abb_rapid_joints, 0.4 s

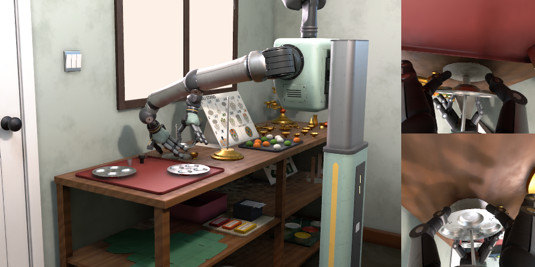R joints 89 6 -133 38 -42 47 -37, 711 -98 57, -3 35 -94, -100 -1 3, 68, tips 0 -43 145, 23 101 131, 0 43 146, -23 101 131. L joints 79 6 -119 27 -41 51 -47, 709 56 35, -2 -59 -81, 100 0 -2, 65, tips 0 43 145, 23 -100 131, 0 -40 147, -23 -96 135. Torso joints 735. Base. Camera -705 1900 532, 55 -82 -17, -83 -56 0
T_ROB_R: MoveAbsJ [89.4,5.7,-133.0,37.5,-41.8,47.2,-37.5], vmax, fine, tool0;
T_ROB_R: g_MoveTo 67.6;
T_ROB_R: Set_thumb [0.0,-42.7,145.2];
T_ROB_R: Set_index [23.0,100.8,130.9];
T_ROB_R: Set_middle [0.0,42.6,146.4];
T_ROB_R: Set_ring [-23.0,100.8,130.9];
T_ROB_L: MoveAbsJ [79.4,6.4,-118.6,27.4,-40.6,50.9,-46.5], vmax, fine, tool0;
T_ROB_L: g_MoveTo 65.5;
T_ROB_L: Set_thumb [0.0,42.9,144.9];
T_ROB_L: Set_index [23.0,-100.4,131.3];
T_ROB_L: Set_middle [0.0,-40.3,146.6];
T_ROB_L: Set_ring [-23.0,-96.1,134.8];
Set_torso [734.6];
Set_base [0.0,0.0,0.0];

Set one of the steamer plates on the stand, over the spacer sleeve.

T_ROB_R: MoveAbsJ [89.3,5.9,-133.2,37.3,-41.6,47.5,-37.6], vmax, fine, tool0;
T_ROB_R: g_MoveTo 47.7;
T_ROB_R: Set_thumb [0.0,-34.1,144.2];
T_ROB_R: Set_index [23.0,98.3,133.4];
T_ROB_R: Set_middle [0.0,26.9,145.0];
T_ROB_R: Set_ring [-23.0,98.3,133.4];
T_ROB_L: MoveAbsJ [79.4,6.6,-119.0,27.2,-40.4,51.2,-46.7], vmax, fine, tool0;
T_ROB_L: g_MoveTo 37.4;
T_ROB_L: Set_thumb [0.0,28.2,142.9];
T_ROB_L: Set_index [23.0,-97.9,133.3];
T_ROB_L: Set_middle [0.0,-19.6,142.6];
T_ROB_L: Set_ring [-23.0,-98.1,132.8];
Set_base [0.0,-0.1,0.0];
